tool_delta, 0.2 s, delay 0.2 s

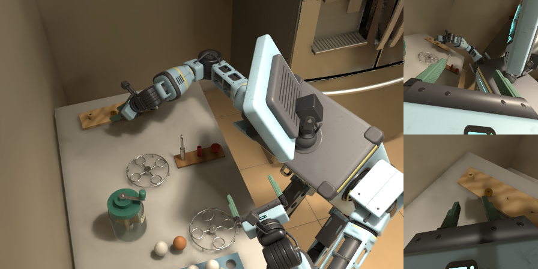R -349 1276 1278, -72 65 26, 35 1 94, 51. L 118 1004 714, -27 7 96, 89 -36 28, 110. Base. Camera 1372, -1 74 67, 100 1 0

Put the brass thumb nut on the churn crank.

R490557528503502498500 L500500500 B500500500
